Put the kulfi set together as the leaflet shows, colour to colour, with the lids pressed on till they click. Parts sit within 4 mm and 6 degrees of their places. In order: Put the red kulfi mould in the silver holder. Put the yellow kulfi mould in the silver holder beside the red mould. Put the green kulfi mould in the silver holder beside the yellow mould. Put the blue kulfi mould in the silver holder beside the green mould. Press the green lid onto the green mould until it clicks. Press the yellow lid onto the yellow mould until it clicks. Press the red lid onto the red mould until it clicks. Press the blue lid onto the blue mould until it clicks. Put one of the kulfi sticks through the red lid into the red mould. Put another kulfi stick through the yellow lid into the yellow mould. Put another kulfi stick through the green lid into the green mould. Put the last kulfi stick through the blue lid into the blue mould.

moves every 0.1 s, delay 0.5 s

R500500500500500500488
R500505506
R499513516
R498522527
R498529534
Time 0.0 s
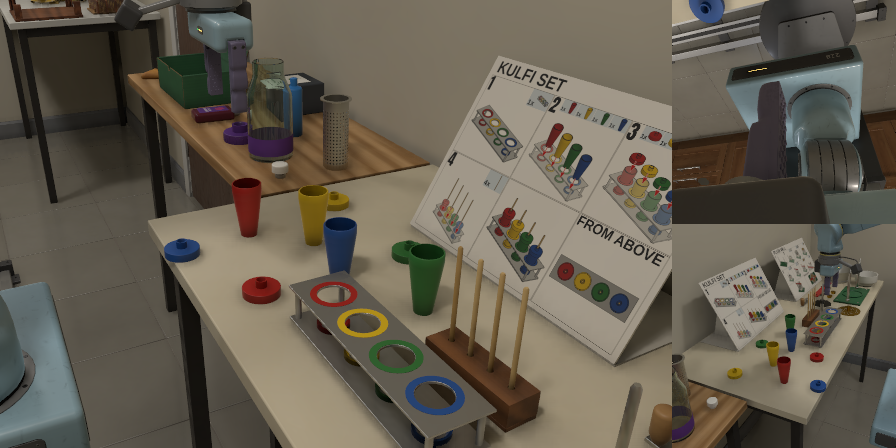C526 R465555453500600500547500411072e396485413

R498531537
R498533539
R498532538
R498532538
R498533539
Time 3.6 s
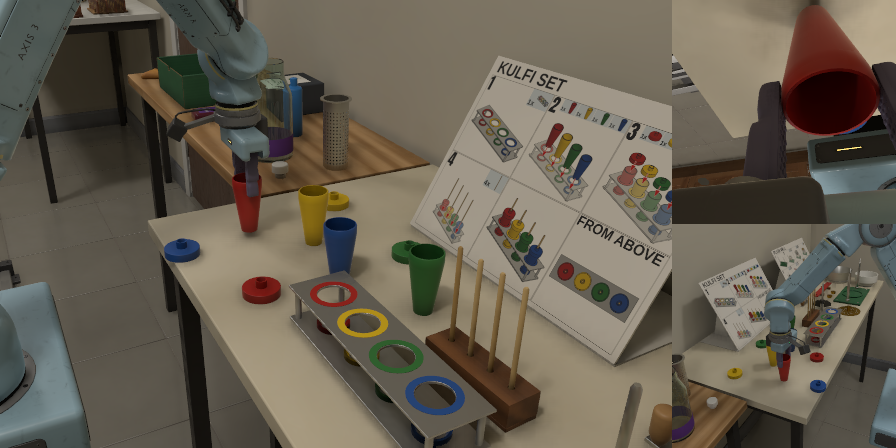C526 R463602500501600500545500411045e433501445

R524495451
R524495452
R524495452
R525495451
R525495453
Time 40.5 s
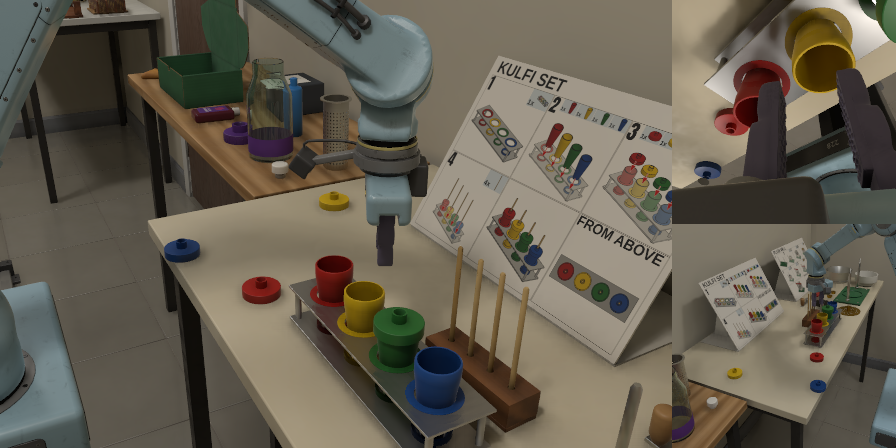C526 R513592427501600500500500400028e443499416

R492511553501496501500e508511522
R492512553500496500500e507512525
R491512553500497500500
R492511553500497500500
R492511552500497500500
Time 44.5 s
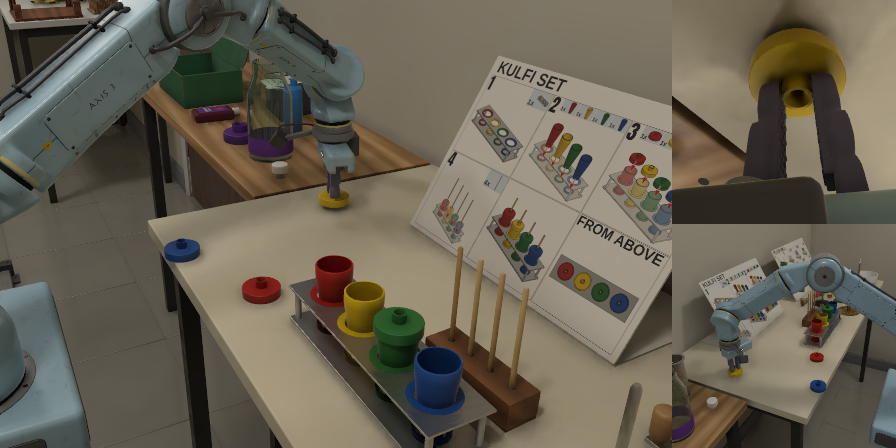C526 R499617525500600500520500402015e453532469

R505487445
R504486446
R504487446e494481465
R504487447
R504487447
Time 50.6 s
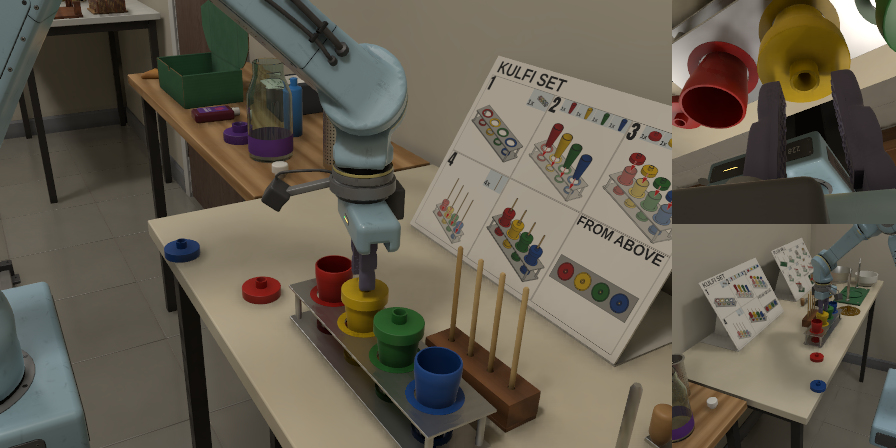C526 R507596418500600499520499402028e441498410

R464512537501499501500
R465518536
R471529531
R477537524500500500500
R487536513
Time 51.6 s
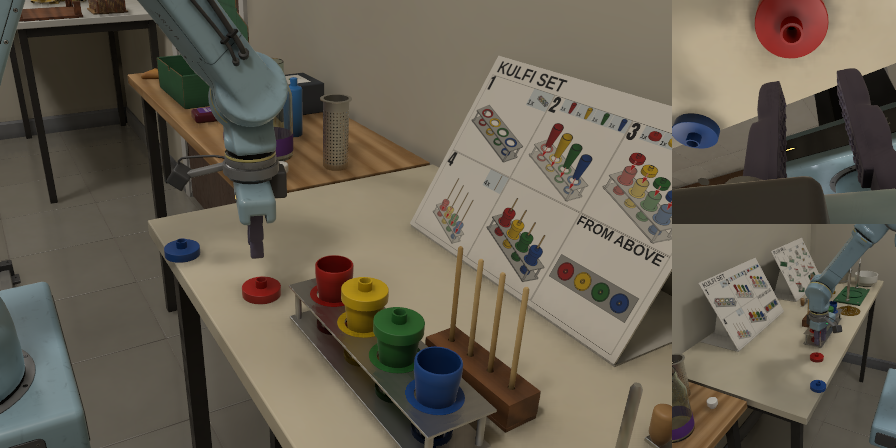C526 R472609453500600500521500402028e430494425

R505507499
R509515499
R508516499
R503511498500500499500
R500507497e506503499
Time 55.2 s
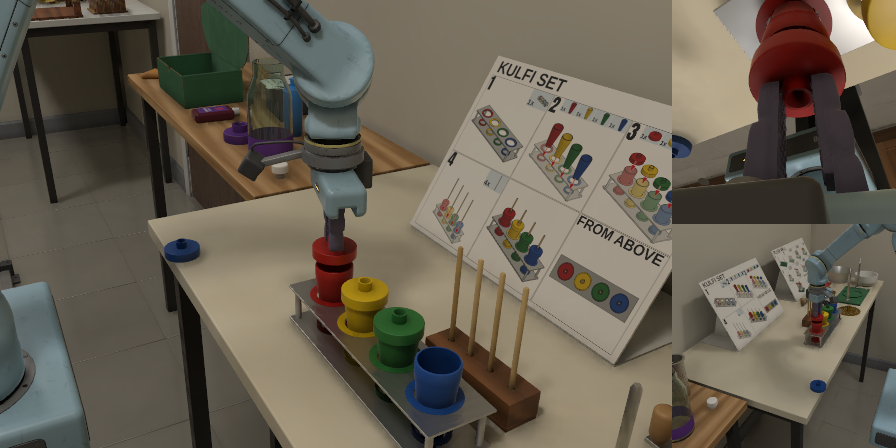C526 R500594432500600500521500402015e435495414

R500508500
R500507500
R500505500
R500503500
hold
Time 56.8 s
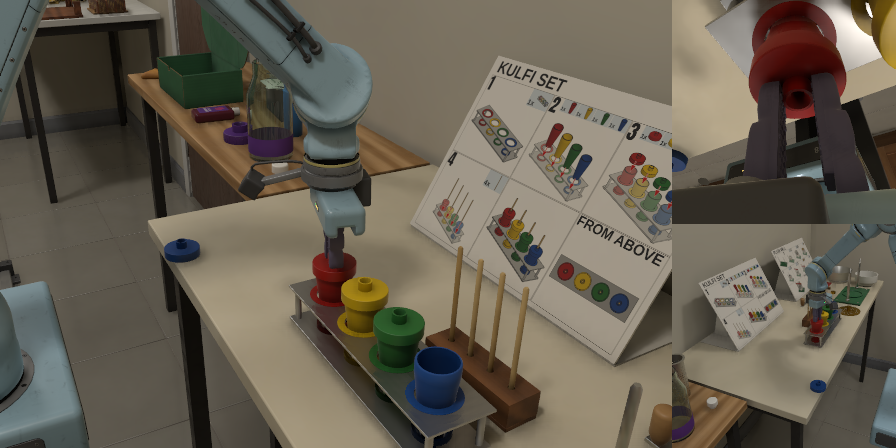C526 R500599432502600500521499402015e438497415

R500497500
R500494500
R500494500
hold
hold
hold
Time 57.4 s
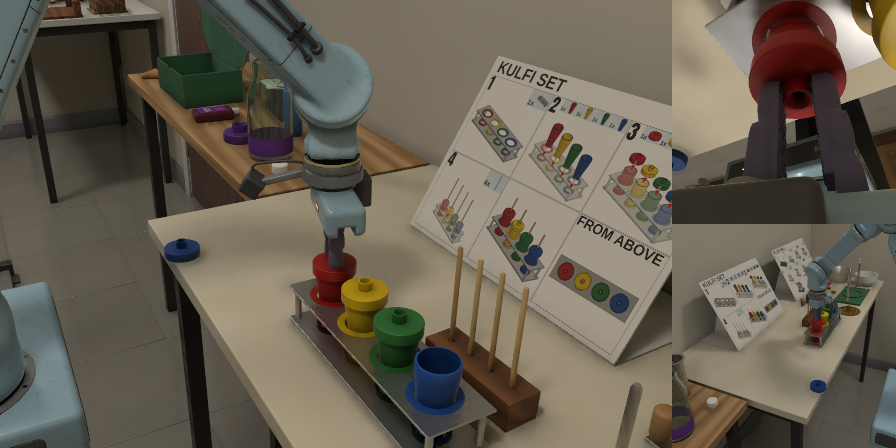C526 R500599432501600500521500402015e438497415

R500503500
R500505500
R500504500
R500503500500501500510
R500502500500500500508
hold
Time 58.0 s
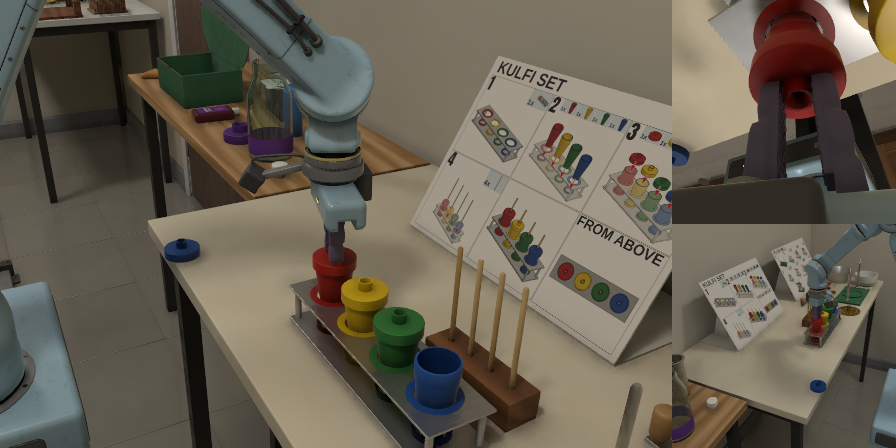C526 R500597432501600500521500402015e437496415

hold
hold
hold
R499494501
R497487504
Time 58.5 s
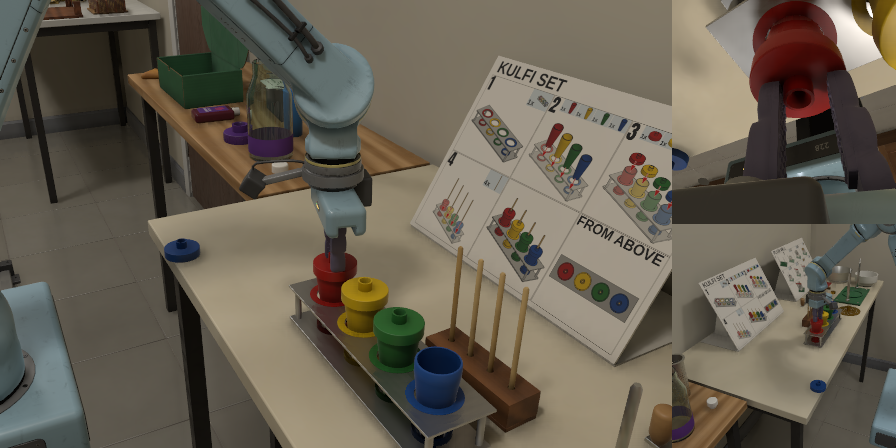C526 R500599432501600500521500402023e438497415

R489479510
R480476517500500500505
R470489525
R463506531
R460515534
R460517533
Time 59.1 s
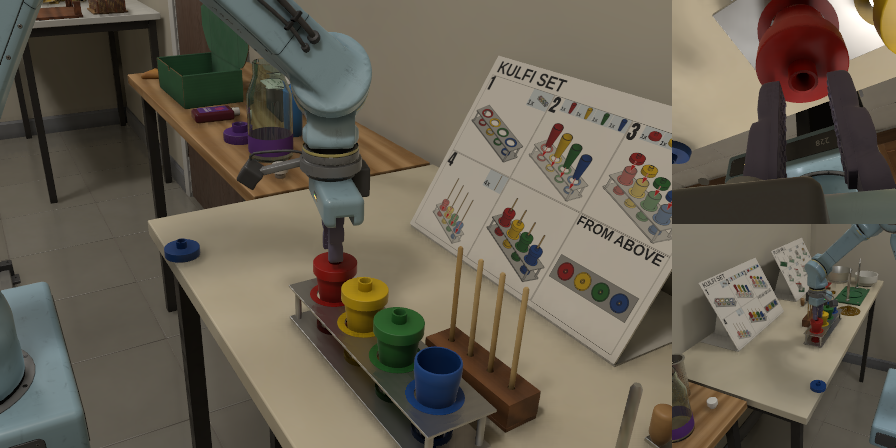C526 R499595433501600500521500402023e436496415

R461518532
R461518532
R462517532
R460518533
R461518532
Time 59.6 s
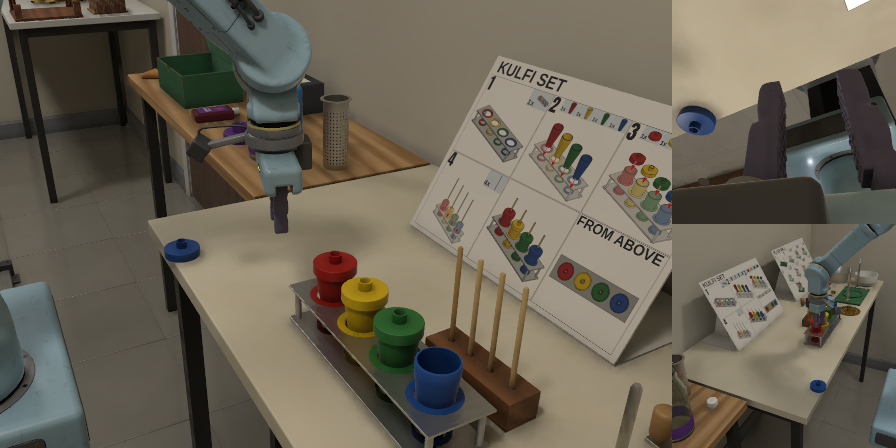C526 R480595448501600500521500402028e425491419

R461518533
R462517532500500501500
R464516529
R473512521
R484507514
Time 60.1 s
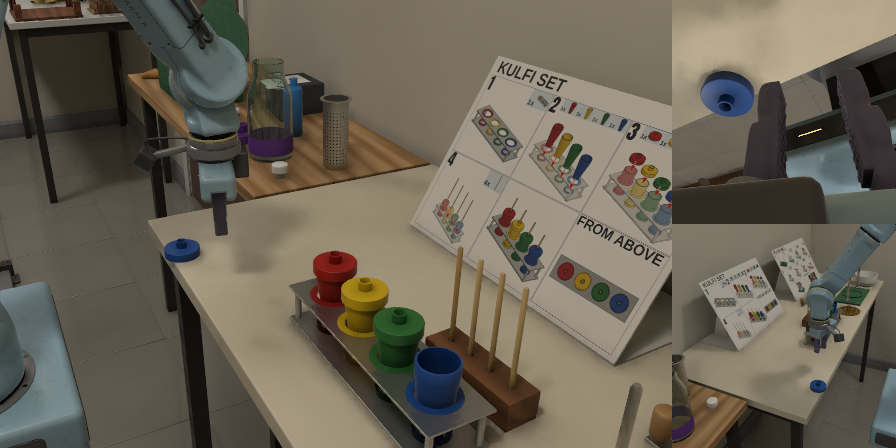C526 R456606467501600500521500402028e421491429

R493503506
hold
hold
hold
R506508500
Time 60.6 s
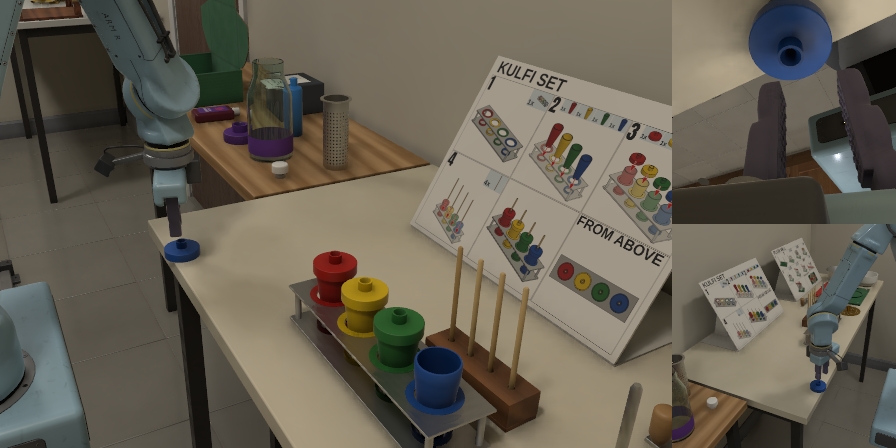C526 R440613481500600500521500402028e419494440

R510515500
R508516499
R502512498
R500508498
R501505499
hold
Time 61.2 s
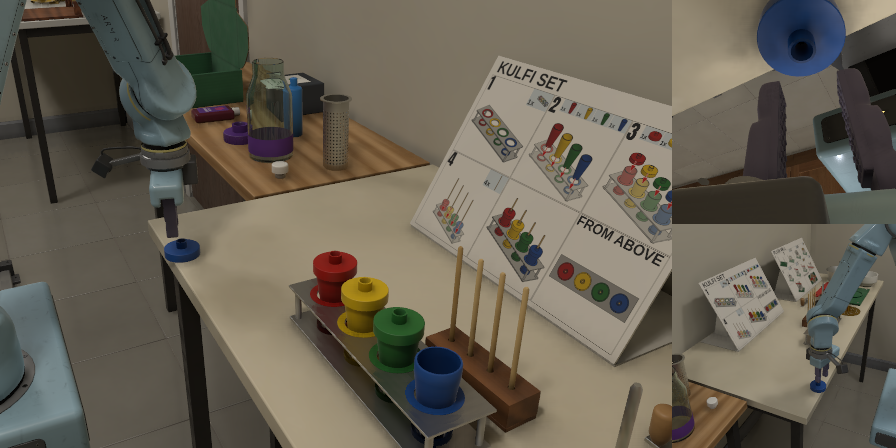C526 R440614481500600500521500402028e420495441

hold
R500500500500500500483
hold
hold
hold
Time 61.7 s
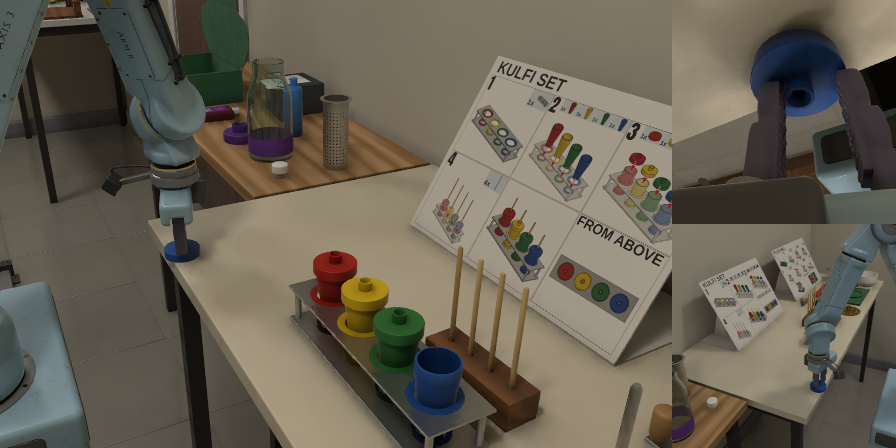C526 R442620480500600500521500402028e425498445

hold
hold
R500500500500500500495
hold
hold
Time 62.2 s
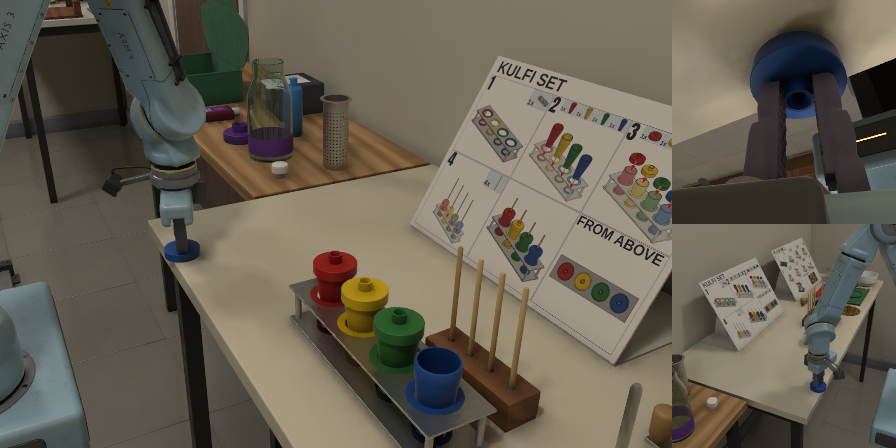C526 R442621480500600500521500402016e425498445

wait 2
R501485498
R504470495
R513463484
R523467474
R530474465
R533482461
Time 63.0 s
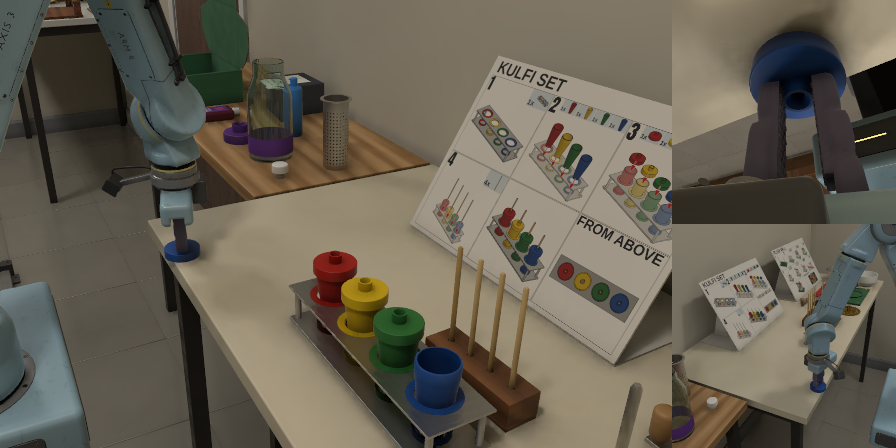C526 R442621480500600500521500402015e425498445

R534486461
R535487459
R535487460
R535487460
R535486460
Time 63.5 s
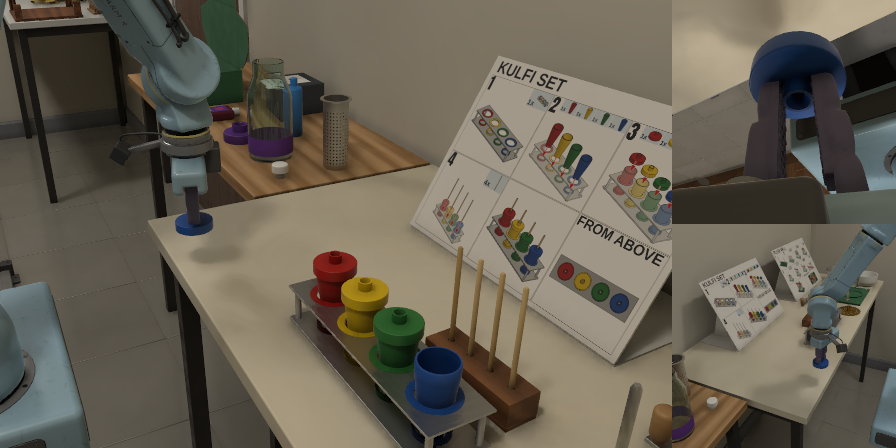C526 R453603468500600500521500402015e418490427

R534487460
R535487459
R535487459e513504485
R535487460
R534487461
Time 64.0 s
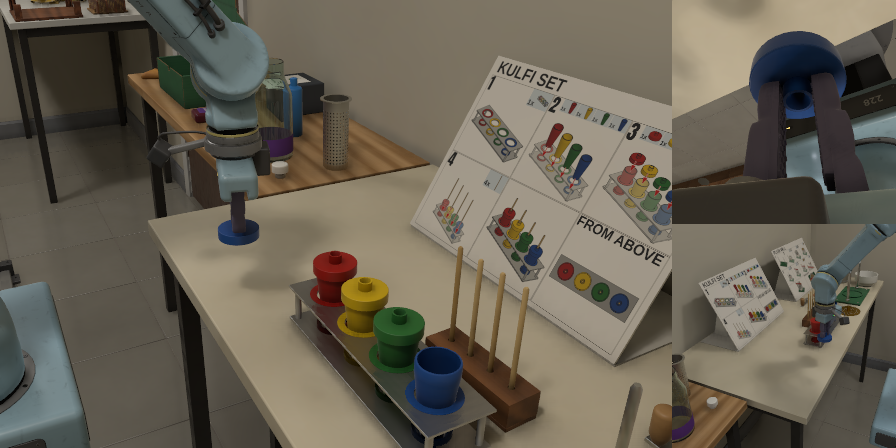C526 R471596448500600500521500402015e419489419

R535486460
R535487459
R535488460
R535489460
R534493460
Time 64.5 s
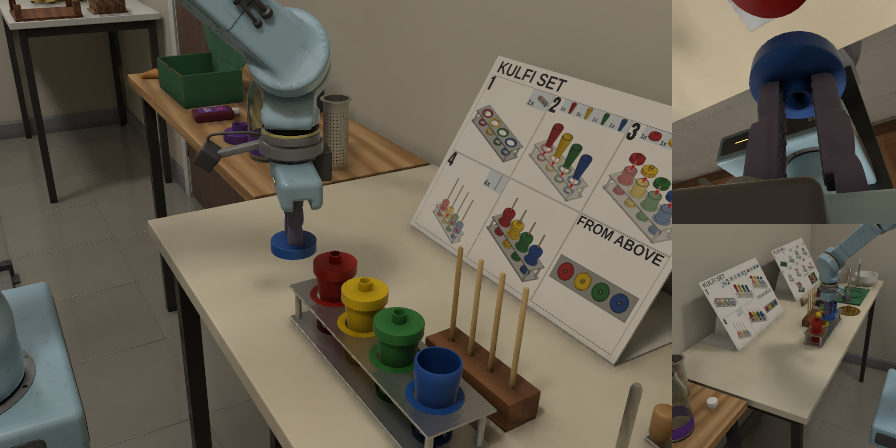C526 R492588424500600500521500402015e427492411

R534499460
R532513463
R527526470
R517530481
R507527492
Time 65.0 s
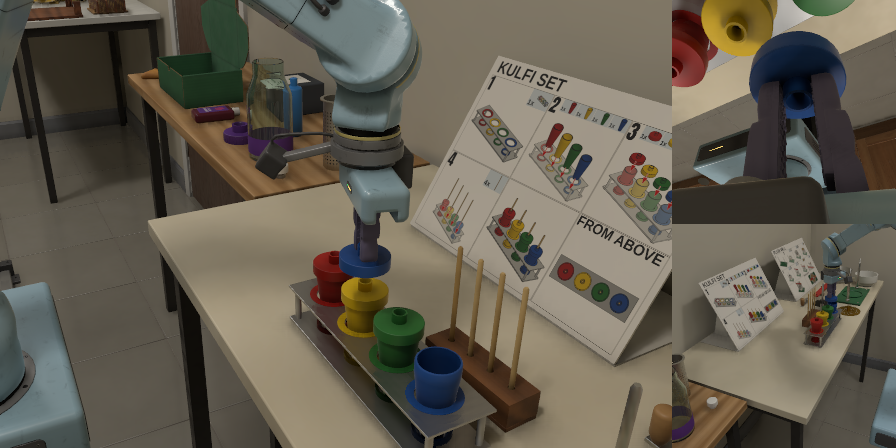C526 R510582404500600500521500402015e436496405

R501516499
hold
hold
hold
R500503500
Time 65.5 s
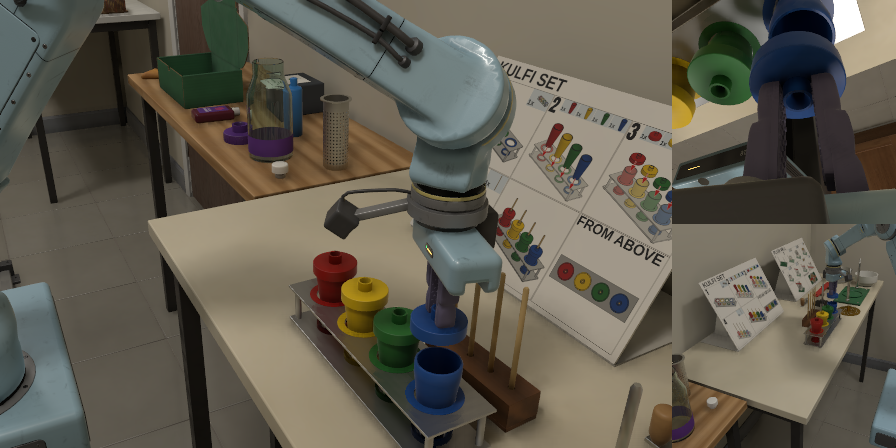C526 R525590386499600500521500402015e451506397

R499506499
R499509499
R500508500
R501507500
R500506500
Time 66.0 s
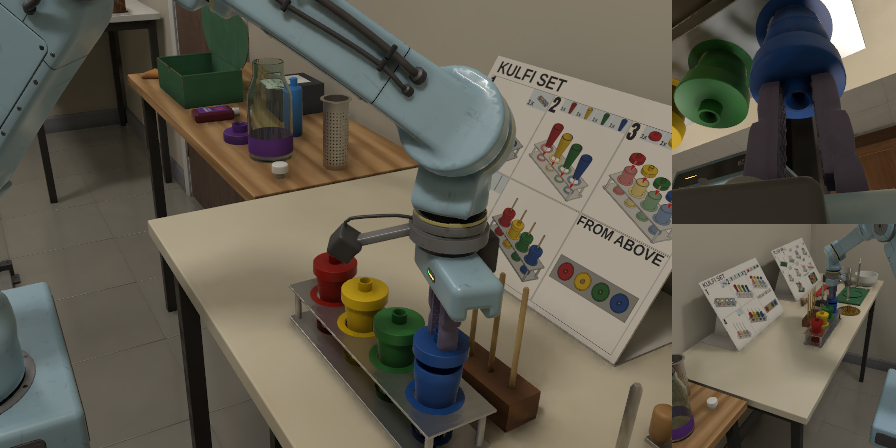C526 R525594386500600500521500402015e453507397

hold
hold
hold
R500505500
R500509500
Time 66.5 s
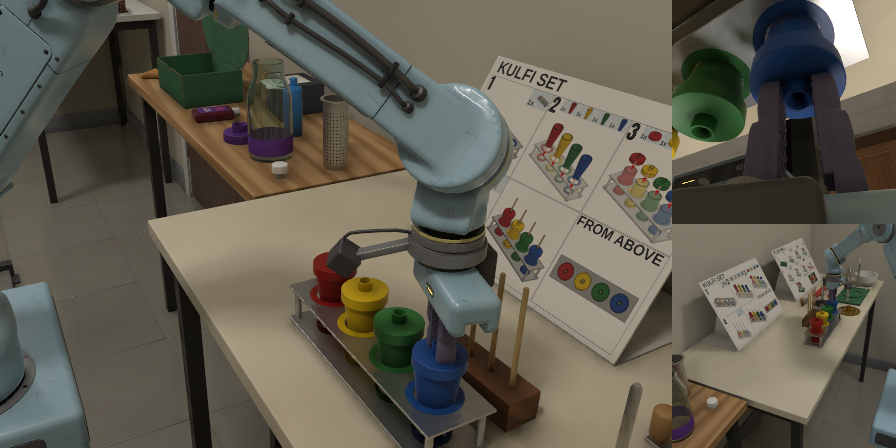C526 R525599386500600500521500402015e455508396

R500512500
R500514500500500501500
R500516500
R500517500
hold
R500516500
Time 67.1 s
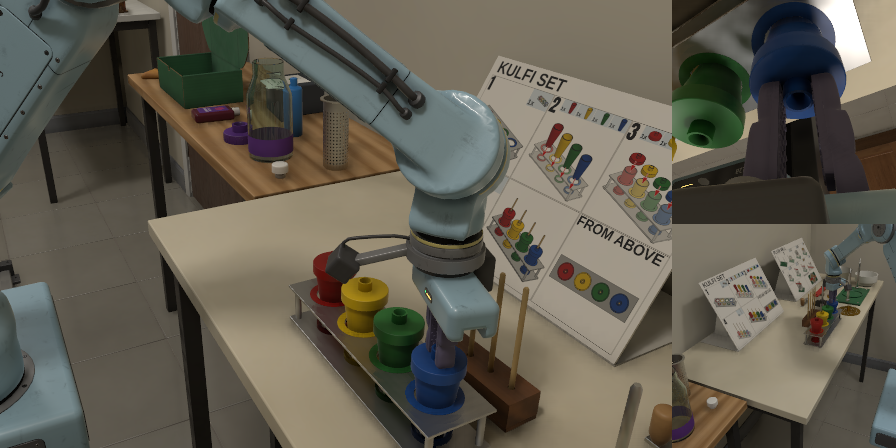C526 R525599386501600500521500402015e455508397

R500509500
R500502500
R500498500
R500494500
R500494500
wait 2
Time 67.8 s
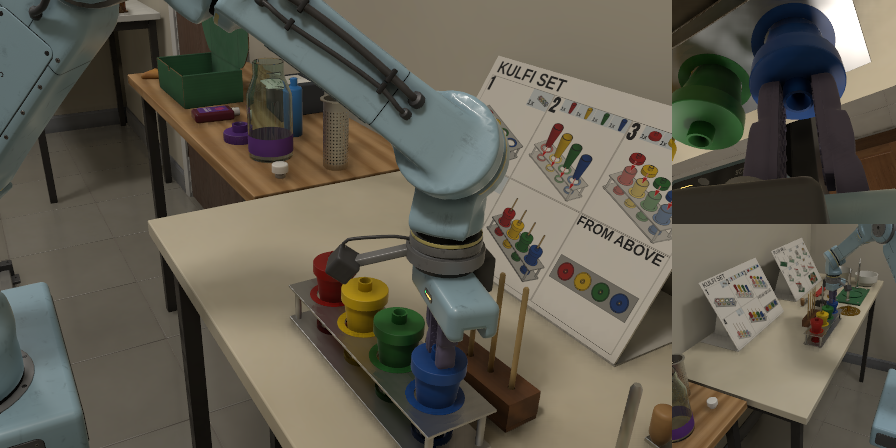C526 R525599386500600499521499402015e455508397

R500502500
R500504500
R500504500
R500503500500500500510
R500501500500500500508
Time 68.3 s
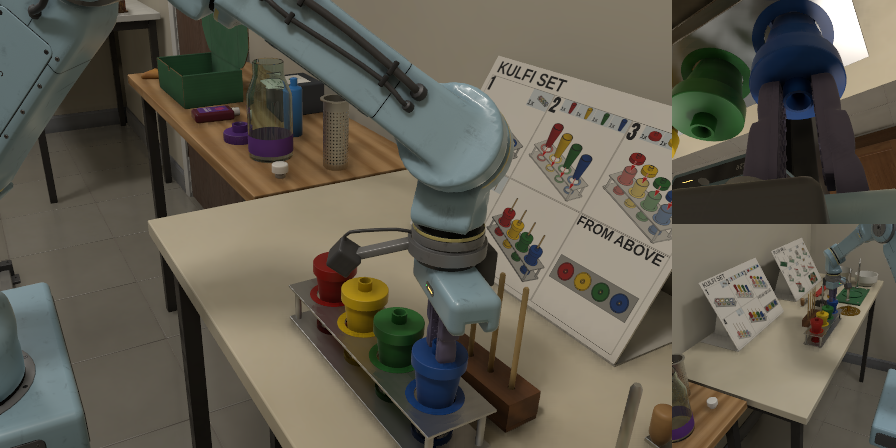C526 R525598386500600500521500402015e454508397

hold
hold
hold
hold
R500494502
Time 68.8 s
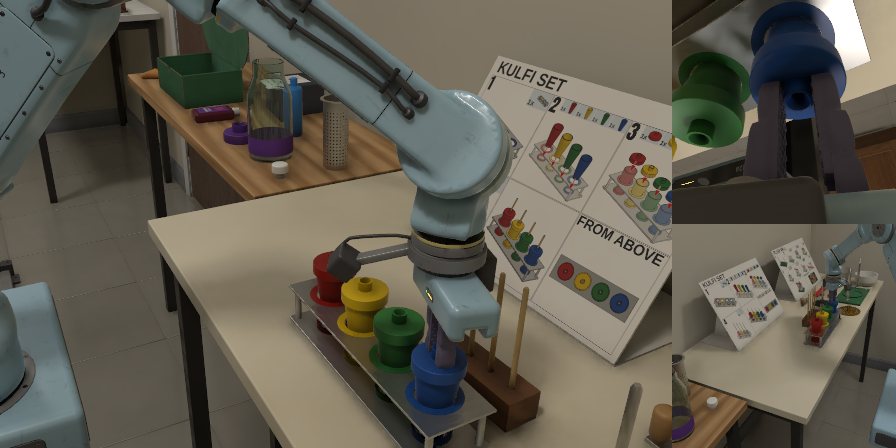C526 R525599386499600500521500402022e455508397

R500487504
R501473509
R504464514500501500493
R506468521500505500500
R508479524500510500500
R508487526500514500500
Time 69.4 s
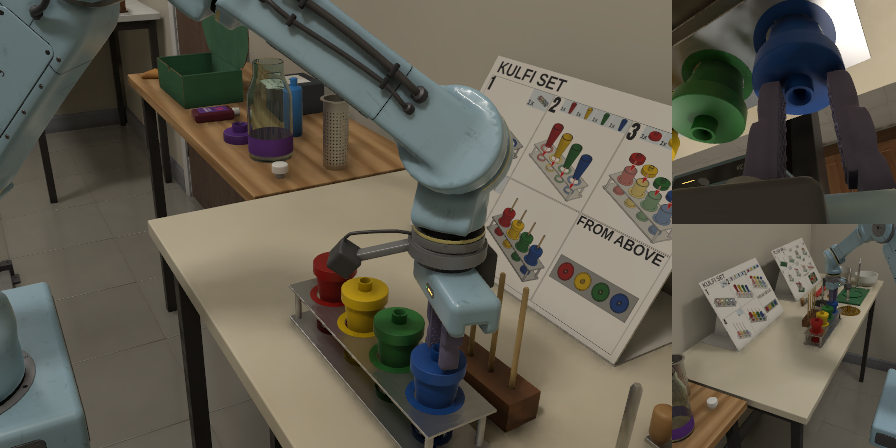C526 R525597386500600500521500402023e454508397

R507492524500517500500
R509495526500518500500
R510496530500518500500
R509498531500517500500
R509499529501515500500
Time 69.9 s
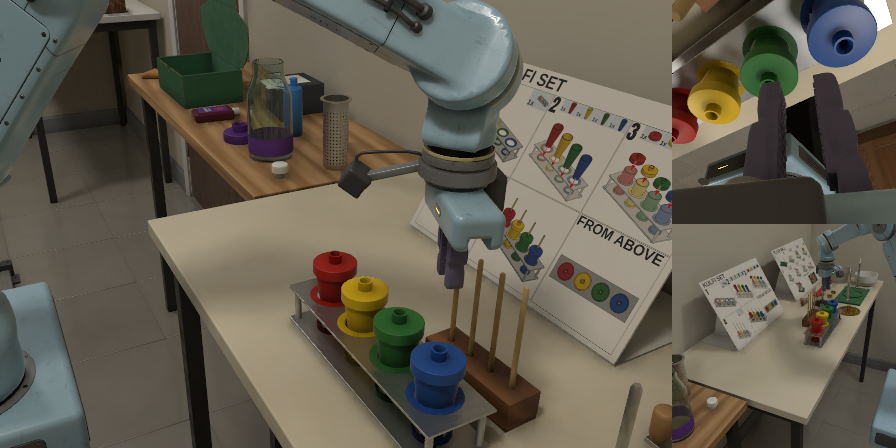C526 R528582398500600499507499400016e451505404

R507499521500510500500
R504500512500506500500
R502500506
hold
hold
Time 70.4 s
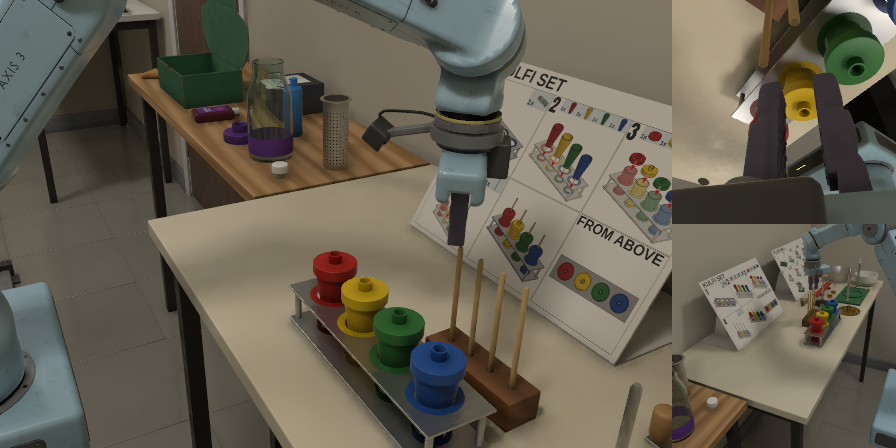C526 R533580412500600500477499403016e454507411

hold
R500509495
R500518491
R500526492
R499528496
R499522498
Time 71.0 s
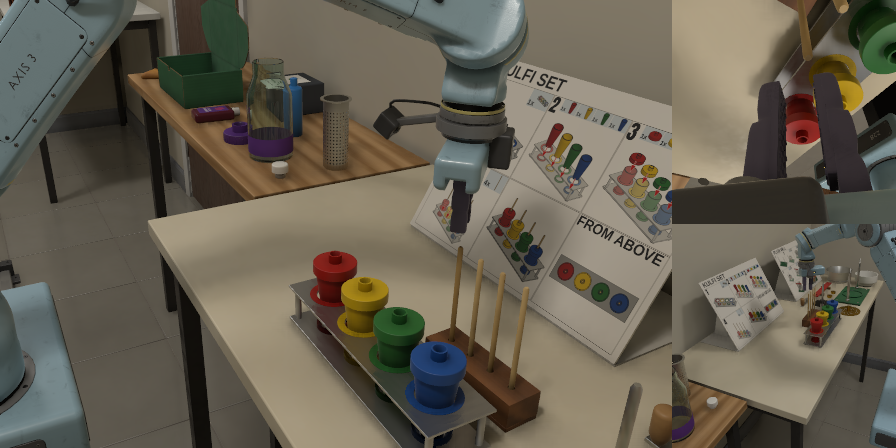C526 R534580417500600500469500405016e455508415

R499514498
R500506499
R500502500
hold
R500499500500501499490
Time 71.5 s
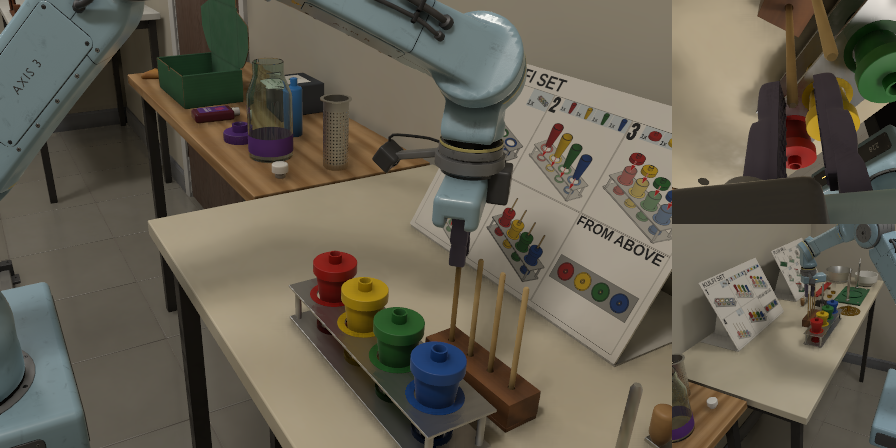C526 R534590414500600500469500405016e458510413

R500500500
R500500500500500500500
R500500500
hold
R500500500500500500497
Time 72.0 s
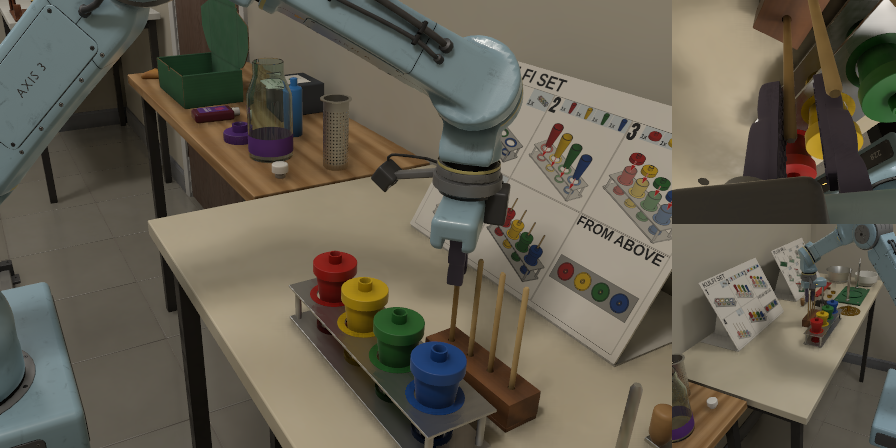C526 R534594413500600500469500405016e459511413

hold
hold
R500495500
R500490500
R499481500
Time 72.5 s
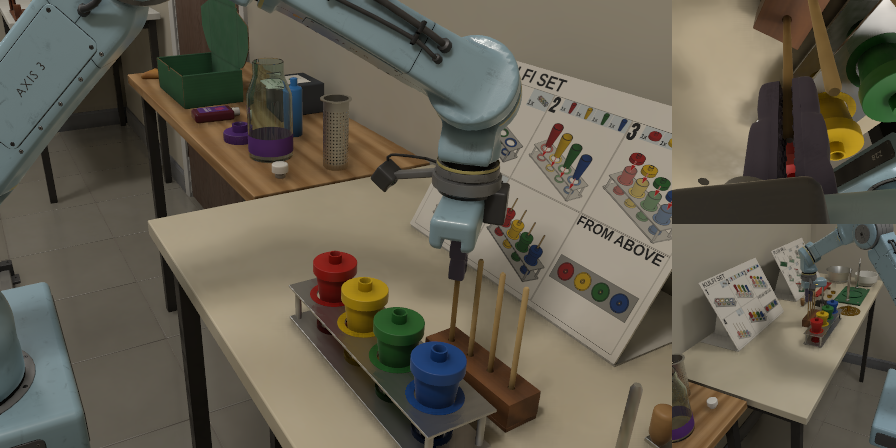C526 R534594413500600500469500405005e459511413

R499472501
R495463503
R489458506
R478461511
R469468516
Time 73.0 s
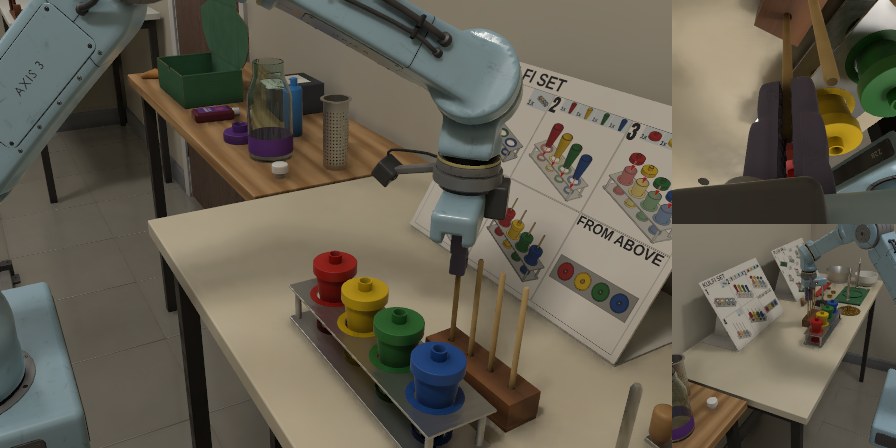C526 R534591413500600500469500405005e458510413

R461476520
R457484523
R455488524
R458491522
R468500517
